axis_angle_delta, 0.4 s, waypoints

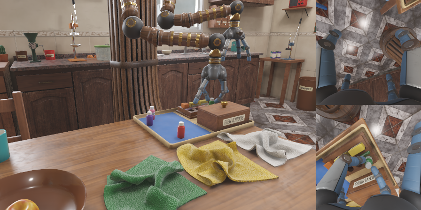R 616 -122 77, 0 0 -100, 100 -5 0, 29, tips 0 -24 179, 144 0 159, 0 24 179, -143 0 160. L 539 222 259, 0 0 -100, 0 -100 0, 195, tips 0 110 179, 110 0 179, 0 -110 179, -110 0 179. Base. Camera 1151 -1104 389, -65 70 -30, 73 68 0

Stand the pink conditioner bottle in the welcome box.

right position: 0.0 0.1 0.5; gripper: 2.9; thumb: 0.0 0.0 -0.1; index: 0.3 0.0 -0.3; middle: 0.0 -0.1 -0.1; ring: -0.2 0.0 -0.2
left position: 0.0 0.0 0.0; rotation: -0.35 -0.90 -0.24 0.1
